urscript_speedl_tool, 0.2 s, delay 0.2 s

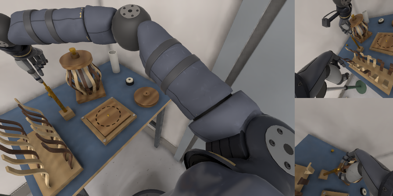R -418 309 399, 0 100 0, -60 0 80, 31, tips 15 24 124, 24 70 125, 6 70 125, -10 40 66, -21 39 60. L -437 259 137, 0 100 0, 33 0 -95, 11, tips 15 -29 124, 15 -65 125, 6 -44 74, -10 -40 66, -22 -39 60. Base. Camera 570, 0 73 68, 100 0 0

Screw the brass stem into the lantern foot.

speedl(in_tool([-0.002, -0.002, 0.057, 0.00, 0.00, 0.00]), a=5) # right
rq_move(172) # right
set_thumb([0.000, 0.000, 0.000]) # right
set_index([0.000, 0.000, 0.000]) # right
set_middle([0.000, 0.000, 0.000]) # right
set_ring([0.000, 0.000, 0.000]) # right
set_little([0.000, 0.000, 0.000]) # right
speedl(in_tool([0.000, 0.000, 0.000, 0.00, 0.00, 0.00]), a=5) # left
rq_move(226) # left
set_thumb([0.000, 0.000, 0.000]) # left
set_index([0.000, 0.000, 0.000]) # left
set_middle([0.000, 0.000, 0.000]) # left
set_ring([0.000, 0.000, 0.000]) # left
set_little([0.000, 0.000, 0.000]) # left
set_base([0.000, 0.000, 0.00])
